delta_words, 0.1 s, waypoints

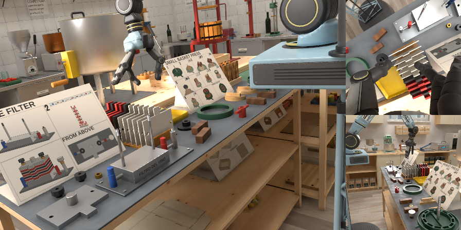R -128 211 1181, 10 98 -19, -94 3 -35, 58, tips 0 -42 176, 30 124 158, 0 39 178, -30 125 157. Base. Camera 472, -4 30 95, 99 13 0

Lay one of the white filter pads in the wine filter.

R left 1 down 10 near 1 tipaway 3 cw 23 tipright 6 close 1t500500500i500500499m500500500r500500500 B500500500
